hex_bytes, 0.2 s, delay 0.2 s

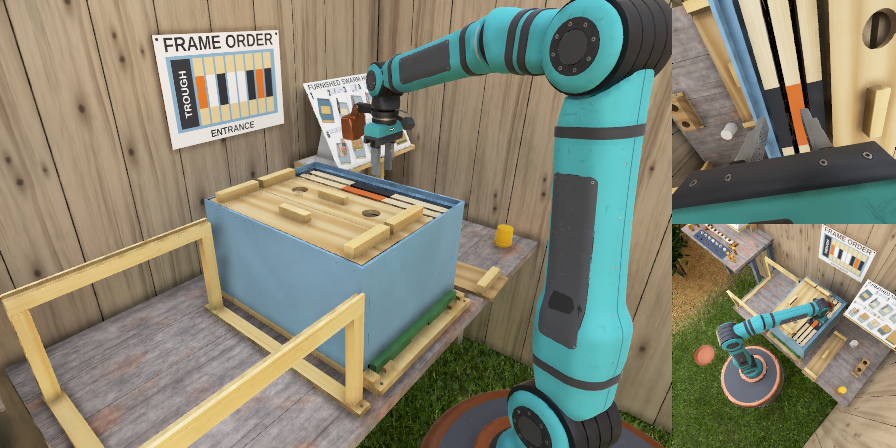R 117 365 1086, -2 100 -1, -65 -2 -76, 46. Base. Camera 716, -1 44 90, 100 1 0

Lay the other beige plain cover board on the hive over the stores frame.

87B622967800800800955800800800
